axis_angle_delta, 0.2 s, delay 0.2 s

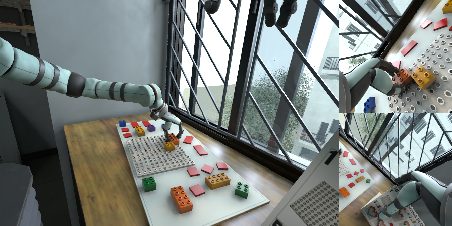R 468 -171 403, 0 0 -100, 100 0 0, 81, tips 13 -10 103, 18 89 104, 3 90 105. L 619 218 34, 1 1 -100, -99 15 0, 25, tips 13 -20 104, 21 -58 105, 6 -58 104. Camera 296 -316 356, 47 82 -33, 88 -48 5

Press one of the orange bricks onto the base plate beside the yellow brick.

right position: 0.2 0.0 -0.1; thumb: 0.0 0.0 0.0
left position: -0.1 0.0 -1.4; rotation: 0.07 0.97 -0.24 0.4; gripper: 1.0; thumb: 0.4 -3.3 -1.4; index: -0.2 1.7 -0.6; middle: -0.1 1.5 -0.6
